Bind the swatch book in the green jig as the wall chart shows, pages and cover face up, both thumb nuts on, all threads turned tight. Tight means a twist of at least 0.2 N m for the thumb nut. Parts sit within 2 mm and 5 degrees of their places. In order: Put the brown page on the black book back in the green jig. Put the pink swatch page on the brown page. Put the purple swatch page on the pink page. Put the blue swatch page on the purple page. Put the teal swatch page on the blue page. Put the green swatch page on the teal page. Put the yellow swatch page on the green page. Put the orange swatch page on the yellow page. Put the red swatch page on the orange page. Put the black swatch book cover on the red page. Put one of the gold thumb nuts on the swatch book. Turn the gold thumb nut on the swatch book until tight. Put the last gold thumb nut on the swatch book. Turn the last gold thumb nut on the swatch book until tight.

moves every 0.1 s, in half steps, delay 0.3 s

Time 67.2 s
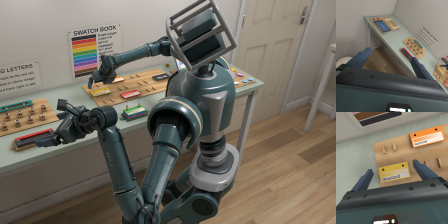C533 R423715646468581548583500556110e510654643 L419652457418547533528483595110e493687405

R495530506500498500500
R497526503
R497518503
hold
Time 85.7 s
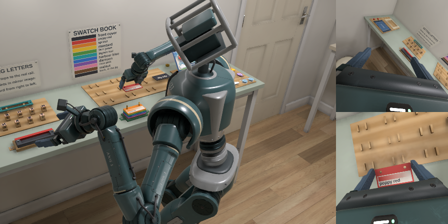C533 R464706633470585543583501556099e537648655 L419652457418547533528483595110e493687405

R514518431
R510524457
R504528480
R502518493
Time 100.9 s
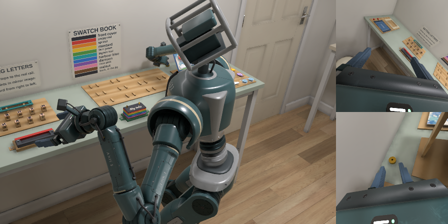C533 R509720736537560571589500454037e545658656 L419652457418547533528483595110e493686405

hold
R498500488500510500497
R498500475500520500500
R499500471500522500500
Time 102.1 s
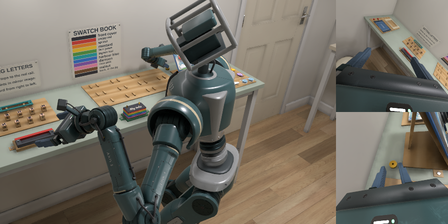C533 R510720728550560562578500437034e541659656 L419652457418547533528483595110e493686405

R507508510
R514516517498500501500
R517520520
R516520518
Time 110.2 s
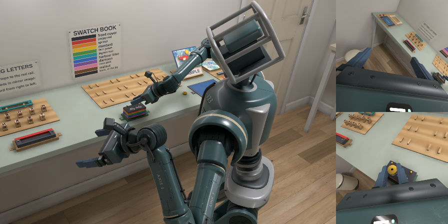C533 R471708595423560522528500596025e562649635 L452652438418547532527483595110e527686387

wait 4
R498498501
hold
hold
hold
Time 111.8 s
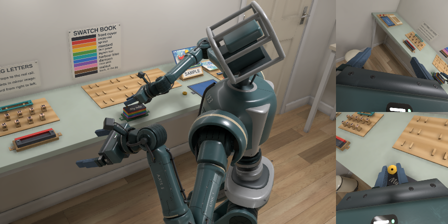C533 R463710597423560522528500596025e557650633 L452652438418547532527483595110e527686387

R500500500
R499506503
R499510503
R500510500
R501510497
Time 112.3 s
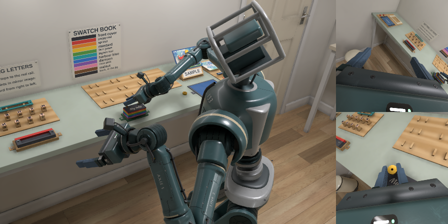C533 R462710597423560522527500596025e556650633 L453652438418547532527483595110e528686387

R500512500
R500512500
R500510500
R500510500
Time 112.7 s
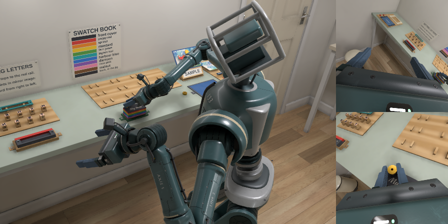C533 R462713597423560522527500596025e556651633 L453652438418547532527483595110e528686387

hold
hold
R498502501500500500500
hold
hold
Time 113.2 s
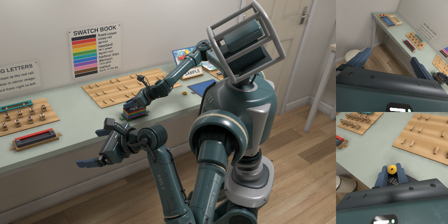C533 R462713597423560522527500596025e555652632 L453652438418547532527483595110e528686387

hold
R500500500
hold
hold
hold
R500500500500500500512
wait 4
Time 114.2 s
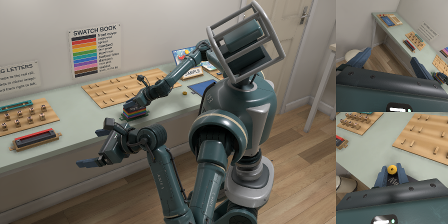C533 R462713597423560522527500596031e555652632 L453652438418547532527483595110e528686387

R500504500497496490500
R500508500495488478500
R500506500493484473500
R500504500495484470500
R500502500497484470500
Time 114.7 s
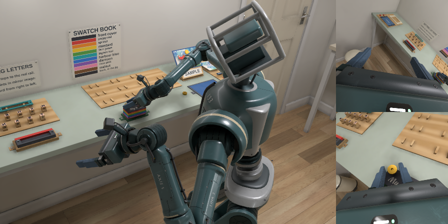C533 R462714597424562521526500597037e555652632 L453652438418547532527483595110e528686387

R502500499497484470500e483458485
R504500499496484468500
R502500499497484470500
R502502499499484469500
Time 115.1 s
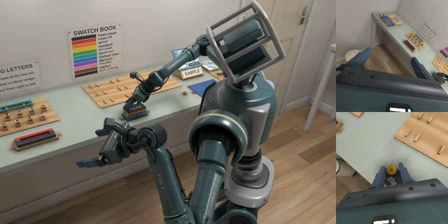C533 R462715597438578509514499599037e554644631 L453652438418547532527483595110e528686387

R502502499501484468500
R503500497501484470500
R503502497501484470500
R502502499503484470500
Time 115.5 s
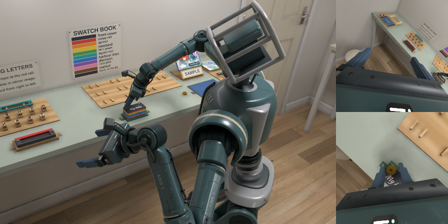C533 R462715597457590501502500600037e549639628 L453652438418547532527483595110e528686387

R503502501503482470500
R504502501505482469500
R503502501506484471500
R500502500506464479500
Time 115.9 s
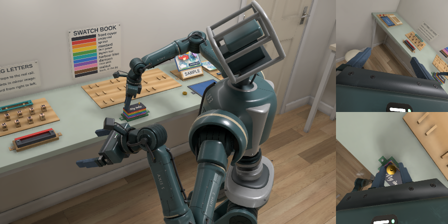C533 R463715597476597498491500600037e542639623 L453652438418547532527483595110e528686387

R502502499503432491500
R502500499499412498500
R501498502498406501500
R500500500498406501500e501502502
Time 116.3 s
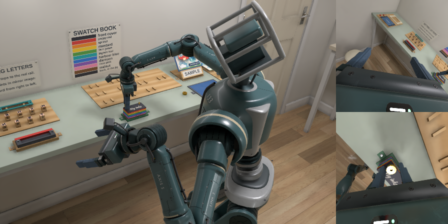C533 R463715597498600499476500597037e534641616 L452652438418547532527483595110e528686387

R498502501498406501500
R498500501500406500500
R500500500500404500500
R500500500498406501500
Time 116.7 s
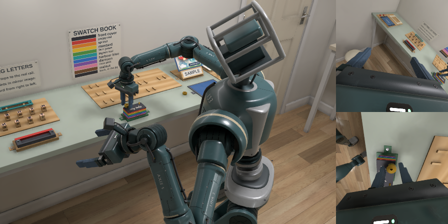C533 R463715597500600500416500554037e534643616 L453652438418547532527483595110e528686387

R500500500498406501500
R500500500500430500500
R500500500500470500500
R500500500500494500500
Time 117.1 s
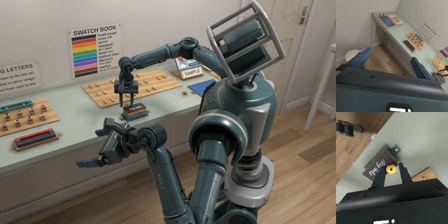C533 R463715597500600500401500485037e534645617 L453652438418547532527483595110e528686387

hold
R500500500500500500475
hold
R502500499
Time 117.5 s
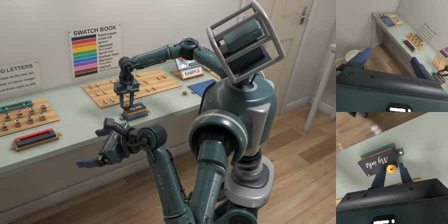C533 R463715597500600500411500455037e534646617 L453652438418547532527483595110e528686387

hold
R501500497
R501502497500510500500
R502502499500526500500
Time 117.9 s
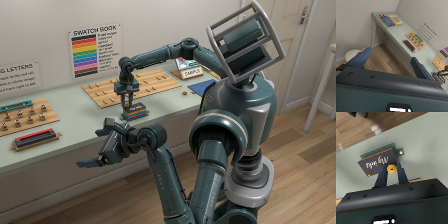C533 R463715597500600500411500454025e534646618 L453652438418547532527483595110e528686387

R502504499499552498500e496490495
R500504500501582497500
R500504500502600499500
R500504500502604499500
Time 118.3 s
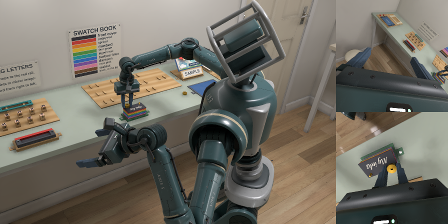C533 R463715597499600500407499463025e535646618 L453652438418547532527483595110e528686387

R500504500502606499500
R500504500502606499500
R500504500503604501500
R498504501503606501500e498486494
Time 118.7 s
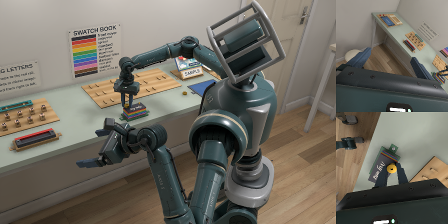C533 R464715597500600500403500522025e534644617 L453652438418547532527483595110e528686387

R498504501500606500500
R498504501502606499500
R498504501503606501500
R498504501503606501500
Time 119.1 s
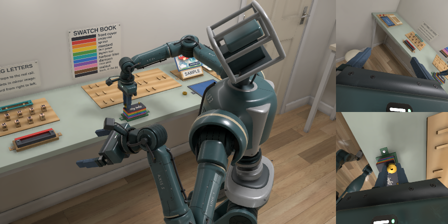C533 R464715597500600500448500586025e534641616 L453652438418547532527483595110e528686387

R499504503502606499500e495486491
R499504503502606499500
R499504503502606499500
R499504503502606499500
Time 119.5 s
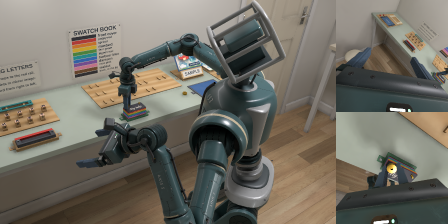C533 R464715596500600500536500593025e533640615 L453652438418547532527483595110e528686387

R499504503502606499500e497500497
R501502502504606499500
R501502502504606499500
R501502502501604497500e498506501
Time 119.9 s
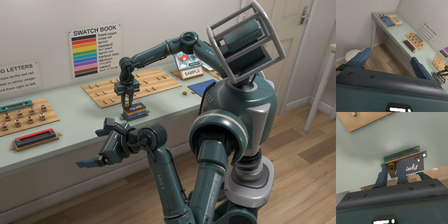C533 R463715596499600499592501538025e533637614 L453652438418547532527483595110e528686387

R501502502499604498500
R503502501502606499500
R503502501502578499500
R502502499499534498500
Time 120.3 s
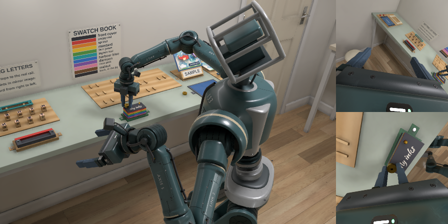C533 R463715596499600500595501469025e533637614 L453652438418547532527483595110e528686387

hold
hold
R502502499500500500511
hold
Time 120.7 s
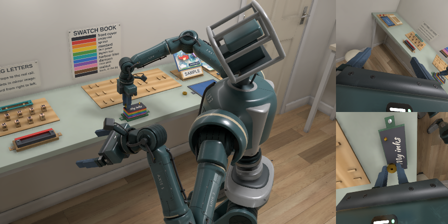C533 R463715597500600500557500418025e532636613 L452652438418547532527483595110e528686387

hold
hold
R498498501499496498500
R500498500500482500500
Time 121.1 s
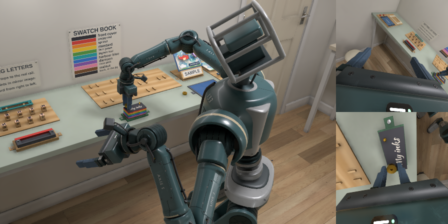C533 R464716597500600500556501417030e532635613 L453652438418547532527483595110e528686387

R500498500500462500500
R500498500500434500500
R500500500498410501500
R500502500497400499500
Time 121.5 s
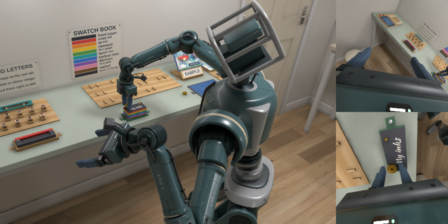C533 R464715597500600500561500421036e532636613 L452652438418547532527483595110e528686387

R498500501500398500500
R500500500500398500500
R500500500498398501500
R500500500498398501500
